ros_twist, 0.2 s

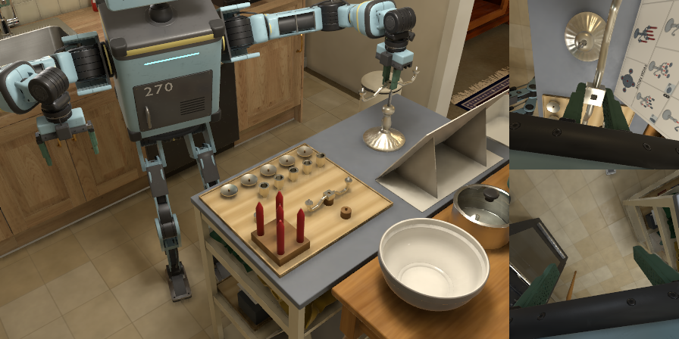R 378 -346 290, 0 0 -100, 0 100 0, 110. L 380 640 265, 0 -1 -100, 98 19 0, 26. Base. Camera 1551 -259 1077, -73 26 -63, 37 93 -4

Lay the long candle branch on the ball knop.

right_twist: {linear: {x: 0.000, y: 0.000, z: 0.000}, angular: {x: 0.00, y: 0.00, z: 0.00}}
right_gripper: {position: 0.110}
left_twist: {linear: {x: -0.105, y: 0.120, z: -0.035}, angular: {x: 0.01, y: 0.03, z: -0.05}}
left_gripper: {position: 0.000}
cmd_vel: {linear: {x: 0.000, y: 0.000}, angular: {z: 0.00}}
